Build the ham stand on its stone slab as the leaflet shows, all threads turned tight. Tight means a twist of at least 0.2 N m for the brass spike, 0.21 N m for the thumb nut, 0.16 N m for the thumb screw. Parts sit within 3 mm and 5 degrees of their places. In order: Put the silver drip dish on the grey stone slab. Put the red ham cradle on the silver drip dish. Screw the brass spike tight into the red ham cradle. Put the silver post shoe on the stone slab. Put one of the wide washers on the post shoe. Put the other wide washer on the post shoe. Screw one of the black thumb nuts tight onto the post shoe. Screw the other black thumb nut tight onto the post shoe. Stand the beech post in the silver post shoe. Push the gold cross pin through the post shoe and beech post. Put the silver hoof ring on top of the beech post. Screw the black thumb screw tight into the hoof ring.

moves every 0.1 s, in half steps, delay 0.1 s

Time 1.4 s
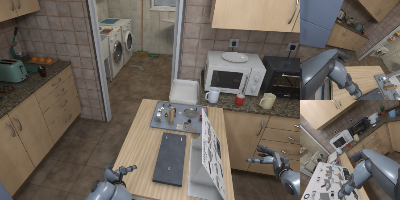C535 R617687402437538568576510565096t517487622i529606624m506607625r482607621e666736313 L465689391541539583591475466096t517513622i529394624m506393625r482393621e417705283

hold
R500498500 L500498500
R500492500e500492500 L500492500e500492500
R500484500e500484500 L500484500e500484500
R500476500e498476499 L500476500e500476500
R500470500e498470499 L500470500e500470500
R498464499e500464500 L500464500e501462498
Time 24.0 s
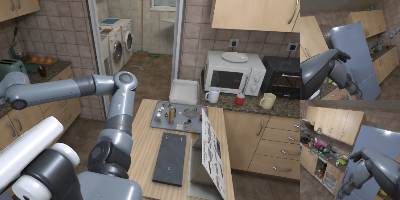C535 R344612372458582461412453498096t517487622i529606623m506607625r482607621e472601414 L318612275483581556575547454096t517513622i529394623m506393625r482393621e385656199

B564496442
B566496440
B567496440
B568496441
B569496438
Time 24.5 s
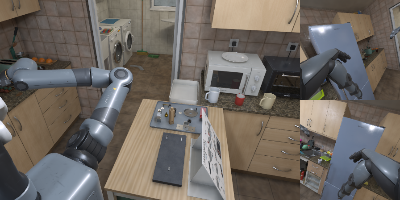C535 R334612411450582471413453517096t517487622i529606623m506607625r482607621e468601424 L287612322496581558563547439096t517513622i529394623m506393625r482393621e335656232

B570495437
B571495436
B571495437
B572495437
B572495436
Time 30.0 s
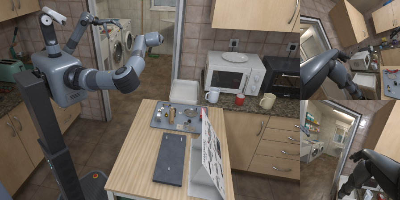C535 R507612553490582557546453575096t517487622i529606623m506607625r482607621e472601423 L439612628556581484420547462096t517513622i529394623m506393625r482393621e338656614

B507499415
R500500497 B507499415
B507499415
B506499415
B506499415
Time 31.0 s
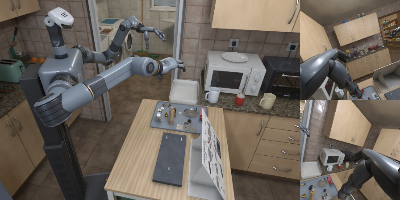C535 R521612460525581552582453533096t517487622i529606623m506607625r482607621e416601377 L511612561535581454413547516096t517513622i529394623m506393625r482393621e421655609

B506499431
B505499434
R499498502 B504499439
B504499444
L498500503 B504499449
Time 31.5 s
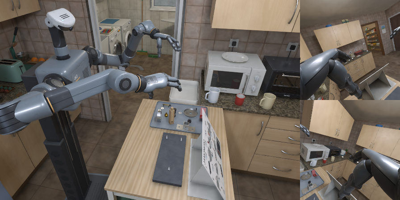C535 R510612423538581544588453511096t517487622i529606623m506607625r482607621e387601369 L526612523523581447420547538096t517513622i529394623m506393625r482393621e451655593

B503499455
R500500503 B503499462
B502499468
R500500503 B502499473
B501499479
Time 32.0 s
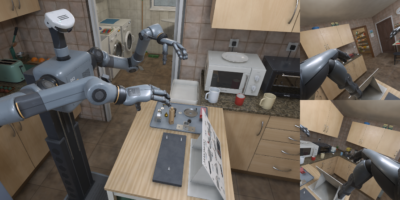C535 R498612402545581537588453497096t517487622i529606623m506607625r482607621e368601368 L530612498514581444428547550096t517513622i529394623m506393625r482393621e468656579

L498498503 B501500486
R500500503 L499500504 B500500493
hold
L500500503
hold
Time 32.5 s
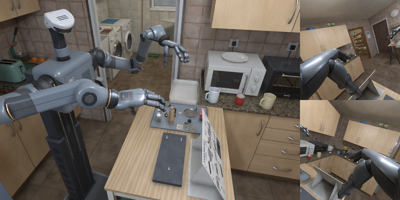C535 R494612397546581535588453493096t517487622i529606623m506607625r482607621e363601369 L530612491511582443430547554096t517513622i529394623m506393625r482393621e472656574

hold
hold
B501500500
B508500503
B517500507
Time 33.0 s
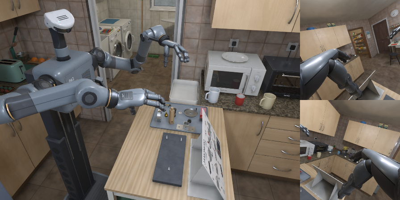C535 R494612397546581535588453493096t517487622i529606623m506607625r482607621e363601369 L530612491511581443430547554096t517513622i529394623m506393625r482393621e472656574

B520500510
B513500510
hold
hold
hold
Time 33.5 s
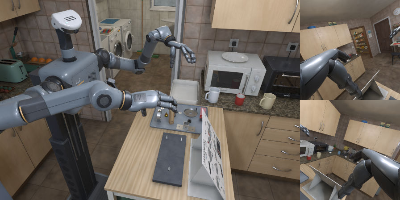C535 R505614396545582536589454495096t517487622i529606623m506607625r482607621e372602366 L539613491512582444429546552096t517513622i529394623m506393625r482393621e477656574

hold
hold
hold
hold
hold
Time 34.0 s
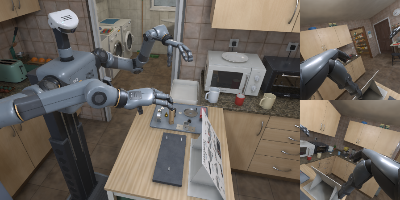C535 R501612397546581536588453494096t517487622i529606623m506607625r482607621e371601366 L536612491512581443429547552096t517513622i529394623m506393625r482393621e477656574

hold
hold
R494504501 L494502501
R501516498e500514500 L501516498e500514500
R507528497e501528498 L507528497e501526498
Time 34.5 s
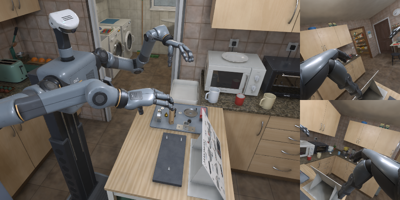C535 R501612397546581536588453494096t517487622i529606623m506607625r482607621e371601366 L536612491512581443429547553096t517513622i529394623m506393625r482393621e477656574

R506536499e503536500 L506536499e501534498
R500542500e499538502 L500542500e497540500
R496548502e497540500 L496548502e496546502
R496546502e500542500 L496546502e497546500
R499540502e500542500 L500542500e500542500
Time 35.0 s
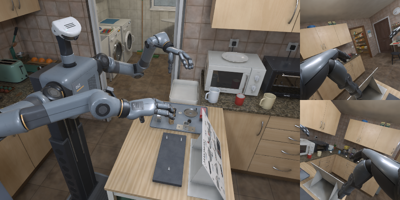C535 R502623397546582536588453494096t517487622i529606623m506607625r482607621e371611366 L537623491512581443429547553096t517513622i529394623m506393625r482393621e476666574

R501540498e500542500 L501540498e500540500
R501540498e500540500 L501538498e502538501
R500540500e500540500 L500540500e500540500
R499536502e500540500 L499538502e500540500
R499540502e500540500 L499538502e500540500
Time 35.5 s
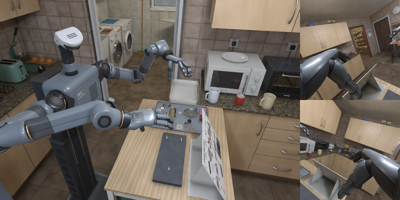C535 R502634396546581536588453494096t517487622i529606623m506607625r482607621e371622366 L537634491512581443429547553096t517513622i529394623m506393625r482393621e476677574

R500538500e500540500 L500538500e500538500
R500538500e500538500 L500538500e500538500
R500540500e500538500 L500540500e500538500
R500538500e500540500 L500538500e500540500
R500538500e500540500 L500538500e501538498
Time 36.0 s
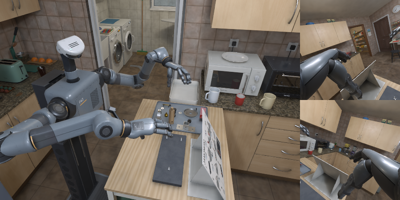C535 R502645397546581536588453494096t517487622i529606623m506607625r482607621e371632366 L536645491512581443429547553096t517513622i529394623m506393625r482393621e476688574

R500536500e500538500 L500538500e500538500
R500538500e500538500 L500538500e500538500
R500538500e500538500 L500538500e500538500
R500536500e500538500 L500536500e500538500
R500538500e500538500 L500538500e500538500
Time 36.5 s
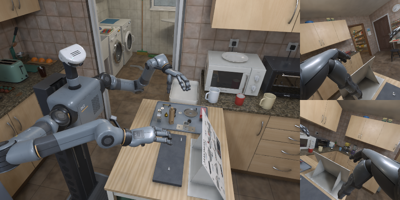C535 R502655397546581536588453494096t517487622i529606623m506607625r482607621e371643366 L537655491512581443429547553096t517513622i529394623m506393625r482393621e476698574

R500538500e500538500 L499536502e502538501
R499530502e500540500 L499530502e506534499
R499518502e500534500 L500520500e507524497
R500510500
L498502499
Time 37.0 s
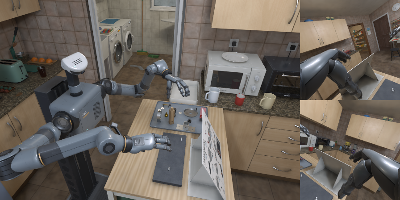C535 R502664397546581536588453494096t517487622i529606623m506607625r482607621e371653366 L537664491512581443429547553096t517513622i529394623m506393625r482393621e477707574

hold
hold
hold
hold
Lm500504500
Lm500524498r501516502
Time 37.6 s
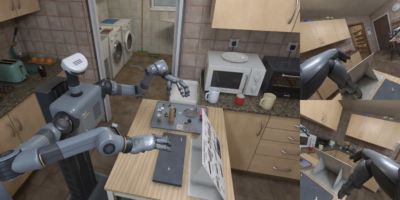C535 R502664397546581536588453494096t517487622i529606623m506607625r482607621e371653366 L536664491512581443429547553096t517513622i529394623m506393625r482393621e477707574

Lm500550481r504543493
Li500501500m500554458r505561466
Lm500533458r503546449
Lm500512475r501521460
Lm500503492
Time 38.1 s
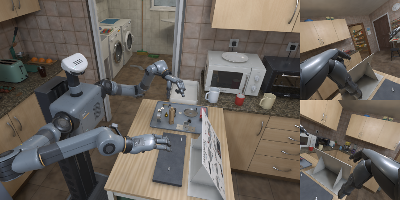C535 R502664397546581536588453494096t517487622i529606623m506607625r482607621e371653366 L536664491512581443429547553072t517513622i529395624m506454582r487459580e477707574

Lm500502495r500501493
L500502503t500499500i500504501r500500495
L511518515510502502500t500493502i499512502m500500497
L527540531524506504500t500488502i499516499
R500500500 L541558546527508504500t500486501i499513496
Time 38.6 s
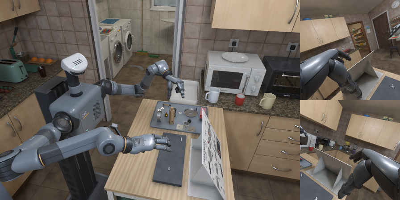C535 R502664397546581536588453494096t517487622i529606623m506607625r482607621e371653366 L538667493510584448429543556063t517509623i528404625m506456575r487460567e477707574

L549570556524506504500i499511489
L550576561521506505500i499512486
L550576564519506504500t500497495i499511489
L550576561519504504500t500492490i499510495
L551576560520504502500t500489485i499509499
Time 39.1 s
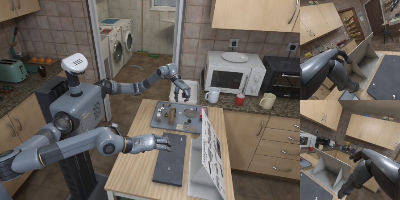C535 R502664397546581536588453494096t517487622i529606623m506607625r482607621e371653366 L551687510504594466432528568038t517495622i527425609m506456575r487460567e475705579

L551576560520504502500t500490488i500505500
L550576561519504504500t500491493i500505500
L550576561518504503500t500490498i500504500
L548576560518506503500t500489499
L549576559520506502500t500497499i500504498m500500499r500499499
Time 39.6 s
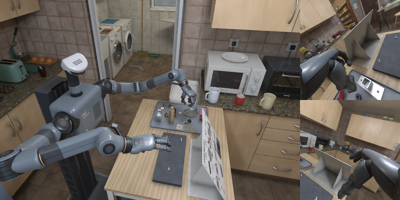C535 R502664397546581536588453494096t517487622i529606623m506607625r482607621e371653366 L564708527500598482435513574016t517478608i526435609m506456575r487460567e475704579

L551576560520504502500t500503500i500501500m500500499
L551576560520504502500t500499500i500499500m500501500
L551578560520504502500m500500501
L549580559520504502500t500496500r500500501
L547580555522506503500t500496498i499505498m500500499r500500499
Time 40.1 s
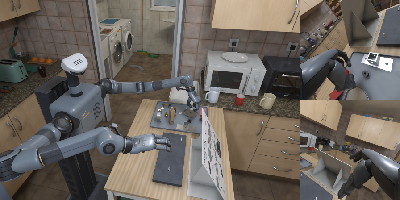C535 R502664397546581536588453494096t517487622i529606623m506607625r482607621e371653366 L578729544496600501438497579012t517474608i526435609m506456575r487459566e480700574

L534566538522506503500t500499500i500500501m500500499r500501500
L519546518520504502500i500499501
L507534507514502500500m500500501r500500501
L502528504
L499522502
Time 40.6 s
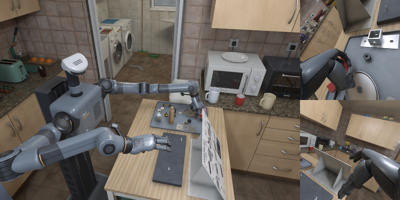C535 R502664396546581536588453494096t517487622i529606623m506607625r482607621e371653366 L584744552494598517442483579010t517472608i526436609m506456575r487460567e487695563

L500516500
L500510500
L500504500
hold
hold
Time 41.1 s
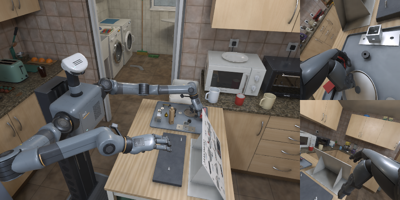C535 R502664396546581536588453494096t517487622i529606623m506607625r482607621e371653366 L584747552494598517442483579010t517472608i526435609m506456575r487460567e487697563

L500500500
L500504500
L499508502
L499510502
L499510502
L499512502
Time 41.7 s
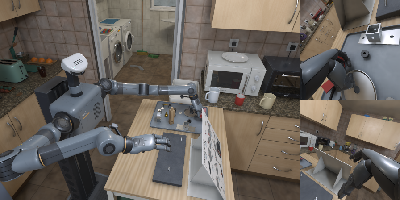C535 R502664397546581536588453494096t517487622i529606623m506607625r482607621e371653366 L584748552494598517442483579010t517472608i526435609m506456575r487460567e487697563

L500512503
L502510501
L500510500
L498512499
L500512500500500497500
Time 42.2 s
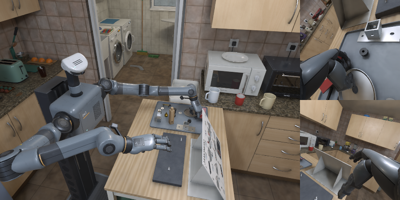C535 R502664397546581536588453494096t517487622i529606623m506607625r482607621e371653366 L584752553494598517442483579010t517472608i526435609m506456575r487460567e487698562

L500510500
L499510502
L499512502
L500500500
hold
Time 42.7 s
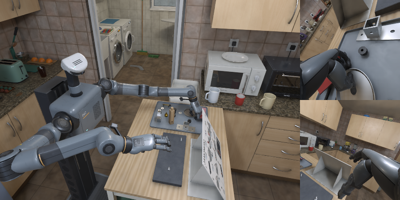C535 R502664396546581536588453494096t517487622i529606623m506607625r482607621e371653366 L584754552495599516441484579010t517472608i526436608m506456575r487460567e486699562

hold
hold
hold
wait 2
Lt500495500i500505500
hold
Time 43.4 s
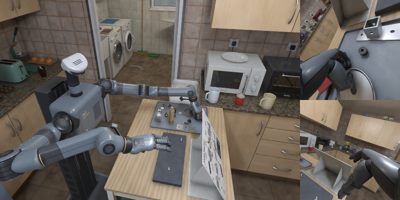C535 R502664397546581536588453494096t517487622i529606623m506607625r482607621e371653366 L584753553495599516441484579010t517472608i526436609m506456575r487460567e486699562

Li500505500
Li500505500
Lt500499500i500505500
Lt500498500i500505500
Lt500497500i500505500
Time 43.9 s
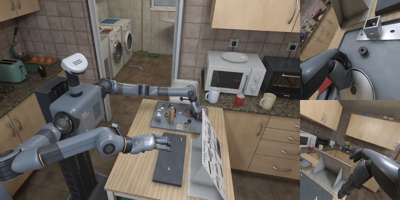C535 R502664397546581536588453494096t517487622i529606623m506607625r482607621e371653366 L584754553495599517441484579000t517467608i525444609m506456575r487460567e486699562

Lt500496500i500505500
Lt500496500
Lt500500499i500501499
L500502500t501493496i499508494m500500498r500500498
Lt503485491i499514489m500500497r500500497
L500502500t504481489i499517486m500500497r500500497
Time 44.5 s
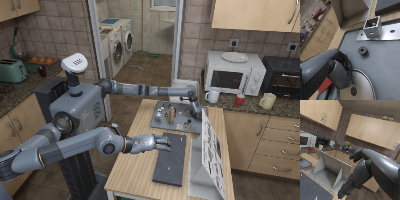C535 R502664397546581536588453494096t517487622i529606623m506607625r482607621e371653366 L584754553495599517441484579000t517464607i524449609m506456575r487460566e487699562

L500504500i499517487m500500497r500500497
Lt504481490m500500497r500500497
Lm500500497r500500497
Lm500500497r500500497
hold
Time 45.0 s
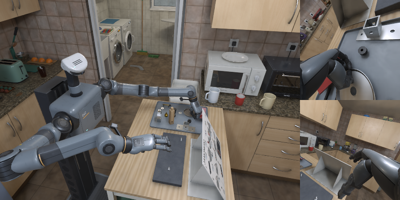C535 R502664397546581536588453494096t517487622i529606623m506607625r482607621e371653366 L584754552495598517441484579000t517463607i524449609m506456570r487460561e487699562

Lt504481489m500500497r500499497
hold
Lm500500497r500499498
hold
hold
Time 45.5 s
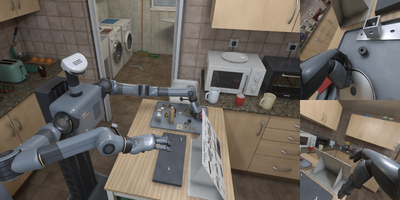C535 R502664397546581536588453494096t517487622i529606623m506607625r482607621e371653366 L584754552495598517441483579000t517463607i524449609m506456566r487458557e487699561

L500498500505504503500m500499499r500499499
L500492500511506505500
L502486501515508506500
L501476496515508506500
L491448474509504504500
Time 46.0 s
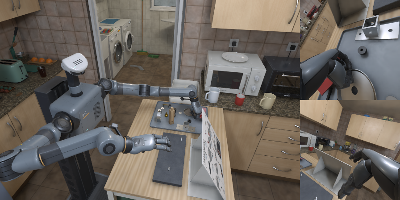C535 R502664397546582536588453494096t517487622i529606623m506607625r482607621e371653366 L584752553493597524445476580000t517463607i524449609m506455564r486457556e489696558

L482424453503498502500
L473414440500492500500
L470418431498492499500
L470426423497492500500
L468432419499490502500
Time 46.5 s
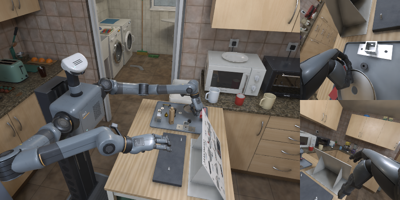C535 R502664397546582536588453495096t517487622i529606623m506607625r482607621e371653366 L579734540491596527444472578000t517463607i524449609m506455564r486457556e487697563

L465440414500490500500
L458450413500490500500
L451462410497490500500
L447474407497490500500
L446486406499488502500
